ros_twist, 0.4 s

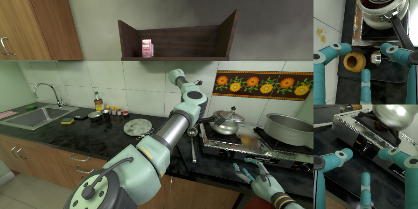R 617 161 134, 49 85 -22, 86 -50 -3, 49, tips 0 -33 147, 28 16 147, -28 16 147. L 660 519 347, 64 -20 -74, -29 -96 1, 55, tips 0 36 147, 31 -18 147, -31 -18 147. Camera 75 82 617, 48 78 -40, 85 -52 0

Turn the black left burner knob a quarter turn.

right_twist: {linear: {x: 0.032, y: 0.081, z: -0.106}, angular: {x: 0.03, y: -0.02, z: -0.11}}
right_gripper: {position: 0.049}
right_thumb: {thumb_x: 0.000, thumb_y: 0.000, thumb_z: 0.000}
right_index: {index_x: 0.000, index_y: 0.000, index_z: 0.000}
right_middle: {middle_x: 0.000, middle_y: 0.000, middle_z: 0.000}
left_twist: {linear: {x: 0.000, y: 0.000, z: 0.000}, angular: {x: 0.00, y: 0.00, z: 0.00}}
left_gripper: {position: 0.055}
left_thumb: {thumb_x: 0.000, thumb_y: 0.000, thumb_z: 0.000}
left_index: {index_x: 0.000, index_y: 0.000, index_z: 0.000}
left_middle: {middle_x: 0.000, middle_y: 0.000, middle_z: 0.000}
